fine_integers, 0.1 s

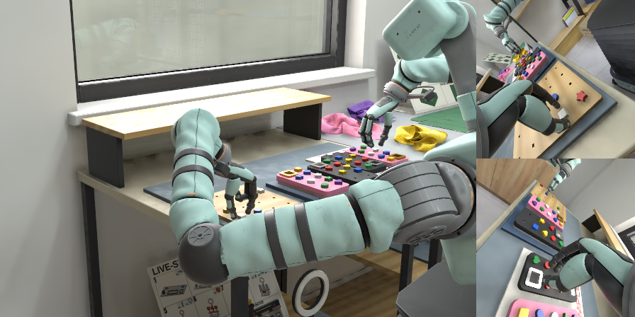R 517 -314 85, 1 2 -100, 49 87 2, 15, tips 12 25 104, 18 53 105, 3 53 106. L 545 159 32, 0 -2 -100, 14 99 -2, 13, tips 13 -21 105, 13 -57 105, 6 -36 62. Base. Camera -217 1031 479, 64 -72 -28, -75 -66 0
51691,-31373,8549,8022,30319,278,1537,1244,2530,10437,1761,5349,10547,333,5305,10554,54528,15860,3247,2176,31337,-246,1302,1281,-2121,10468,1270,-5739,10518,556,-3627,6205,0,0,0

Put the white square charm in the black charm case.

51689,-31357,8547,8023,30322,285,1589,1229,2530,10432,1763,5292,10527,336,5303,10516,54513,15854,3010,2043,31357,-244,640,1277,-2636,10466,1269,-5395,10513,551,-3652,6199,6,-15,-1
